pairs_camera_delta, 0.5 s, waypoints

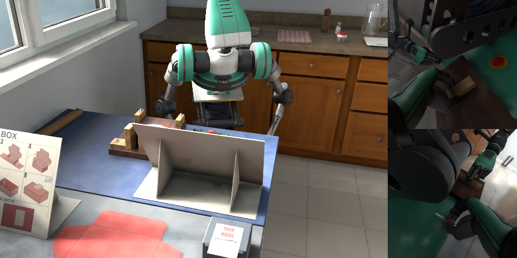R 70 288 2173, -3 72 69, 99 -5 10, 14, tips 15 33 124, 23 62 125, 6 62 125, -10 43 56, -22 42 51. L 293 263 2171, 0 89 46, 100 4 -8, 20, tips 16 -30 124, 24 -65 125, 7 -65 125, -10 -42 56, -22 -42 51. Base. Camera 1542, 0 -89 -46

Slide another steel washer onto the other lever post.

R: position x=+0 y=+0 z=+0 grip=-14 thumb thumb_x=+1 thumb_y=+16 thumb_z=-5 index index_x=-1 index_y=-9 index_z=-3 middle middle_x=+0 middle_y=-8 middle_z=-4 ring ring_x=+0 ring_y=+0 ring_z=+0 little little_x=+0 little_y=+0 little_z=+0 | L: position x=-8 y=+4 z=-60 rotation rx=-0.2 ry=+1.0 rz=+1.4 grip=-15 thumb thumb_x=+4 thumb_y=-32 thumb_z=-14 index index_x=-2 index_y=+16 index_z=-6 middle middle_x=-1 middle_y=+17 middle_z=-8 ring ring_x=+0 ring_y=+0 ring_z=+0 little little_x=+1 little_y=+0 little_z=+0 | base forward=+0 left=+0 turn_left=+0.0
